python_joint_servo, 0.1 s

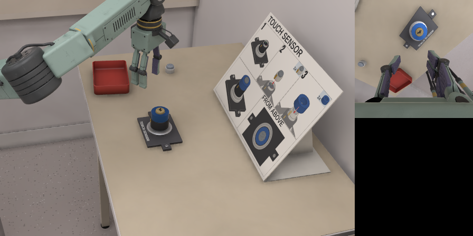R joints 48 117 -72 97 -60 102 86, 678 64 160, 0 1 -100, -49 -87 0, 64. Torso joints 572. Base. Camera 785 -1052 874, -1 79 -61, 100 6 6
arm.servo_j([0.833, 2.034, -1.259, 1.697, -1.053, 1.786, 1.509])
arm.gripper.move(0.064)
torso.move(0.572)
base.move(0.000, 0.000, 0.000)

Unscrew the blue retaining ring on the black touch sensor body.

arm.servo_j([0.853, 2.039, -1.298, 1.664, -1.063, 1.765, 1.832])
